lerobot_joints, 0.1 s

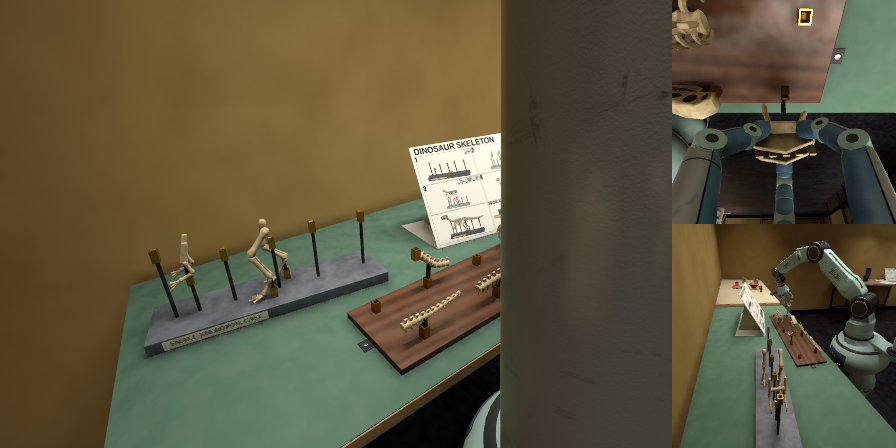R joints 60 43 73 -11 70 65, 213 -530 118, -33 -1 -94, -48 -86 17, 35, tips 0 -24 146, 21 11 145, -25 15 146. Torso joints 284. Base. Camera -91 310 408, 82 -43 -39, -50 -86 -9
{"j1.pos": 60.0, "j2.pos": 42.8, "j3.pos": 73.4, "j4.pos": -11.1, "j5.pos": 69.8, "j6.pos": 64.9, "grip.pos": 25, "thumb_x.pos": 0.0, "thumb_y.pos": -24.3, "thumb_z.pos": 146.1, "index_x.pos": 20.7, "index_y.pos": 10.7, "index_z.pos": 145.4, "middle_x.pos": -24.9, "middle_y.pos": 15.0, "middle_z.pos": 146.3, "t1.pos": 283.8, "forward.pos": 0.0, "left.pos": 0.0, "turn_left.pos": 0.0}

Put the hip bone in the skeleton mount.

{"j1.pos": 58.1, "j2.pos": 39.0, "j3.pos": 76.9, "j4.pos": -10.9, "j5.pos": 70.6, "j6.pos": 66.7, "grip.pos": 14, "thumb_x.pos": 0.0, "thumb_y.pos": -15.5, "thumb_z.pos": 142.7, "index_x.pos": 11.2, "index_y.pos": 8.4, "index_z.pos": 142.3, "middle_x.pos": -12.4, "middle_y.pos": 5.6, "middle_z.pos": 141.3, "t1.pos": 283.8, "forward.pos": 0.0, "left.pos": -0.1, "turn_left.pos": 0.0}
